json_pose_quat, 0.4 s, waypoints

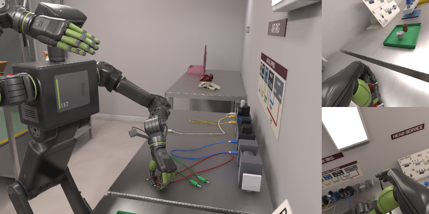R 335 -138 481, 21 80 -56, 98 -18 10, 96, tips 15 -12 123, 21 106 124, 4 106 125, -13 107 122, -28 104 102. L 502 -18 -4, -10 -28 -96, -94 35 -1, 0, tips 18 -38 106, 19 -56 108, 6 -43 73, -10 -40 66, -22 -39 60. Base. Camera 941 -680 520, -51 81 -28, 85 53 0
{"right": {"position": [0.335, -0.138, 0.481], "rotation": [0.264, -0.664, -0.581, -0.390], "gripper": 0.096, "thumb": [0.015, -0.012, 0.123], "index": [0.021, 0.106, 0.124], "middle": [0.004, 0.106, 0.125], "ring": [-0.013, 0.107, 0.122], "little": [-0.028, 0.104, 0.102]}, "left": {"position": [0.502, -0.018, -0.004], "rotation": [0.120, 0.563, -0.813, 0.088], "gripper": 0.000, "thumb": [0.018, -0.038, 0.106], "index": [0.019, -0.056, 0.108], "middle": [0.006, -0.043, 0.073], "ring": [-0.010, -0.040, 0.066], "little": [-0.022, -0.039, 0.060]}, "base": [0.000, 0.000, 0.000]}

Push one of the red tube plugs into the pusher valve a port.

{"right": {"position": [0.334, -0.138, 0.481]}, "left": {"position": [0.502, -0.019, -0.005], "rotation": [0.121, 0.562, -0.813, 0.088], "thumb": [0.019, -0.043, 0.103], "index": [0.020, -0.049, 0.104], "middle": [0.006, -0.043, 0.071], "ring": [-0.010, -0.040, 0.064], "little": [-0.021, -0.039, 0.058]}, "base": [0.000, 0.000, -0.001]}
